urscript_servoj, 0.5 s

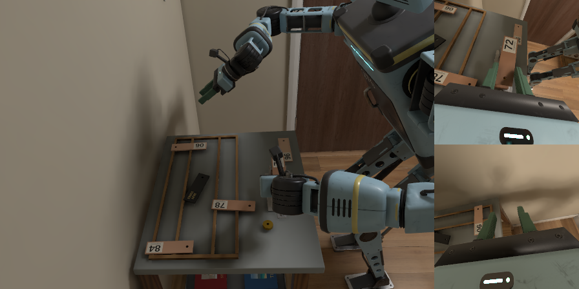R joints 115 32 -89 105 -145 80 83, 648 -133 130, 77 -6 -63, -9 -100 -1, 46. L joints 117 72 -100 101 -37 64 -87, 457 269 90, -9 -81 -58, -99 11 0, 35. Torso joints 362. Base. Camera 607 932 754, 1 -78 -62, -99 6 -9
servoj([2.0112, 0.5649, -1.5544, 1.8355, -2.5239, 1.3943, 1.4517]) # right
rq_move(149) # right
servoj([2.0373, 1.2595, -1.7420, 1.7700, -0.6474, 1.1128, -1.5235]) # left
rq_move(174) # left
set_torso([0.362])
set_base([0.000, 0.000, 0.0000])

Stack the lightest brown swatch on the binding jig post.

servoj([2.0215, 1.2508, -1.7457, 1.7673, -0.6596, 1.1038, -1.5360]) # left
rq_move(197) # left
